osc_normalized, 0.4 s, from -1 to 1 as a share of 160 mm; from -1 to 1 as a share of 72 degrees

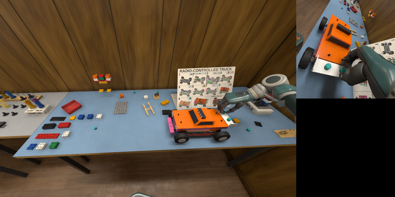R 587 -339 959, -1 7 -100, 2 100 7, 19, tips 15 30 124, 24 64 126, 6 63 125, -9 40 65, -22 40 57. Base. Camera 136 12 1395, 72 16 -67, 21 -98 0

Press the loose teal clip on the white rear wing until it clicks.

[0.009, 0.103, 0.042, -0.095, 0.032, 0.009, 0.62, 0.000, 0.000, 0.000, 0.000, 0.000, 0.000, 0.000, 0.000, 0.000, 0.000, 0.004, 0.009, 0.004, -0.004, 0.011, 0.000, 0.000, 0.000]
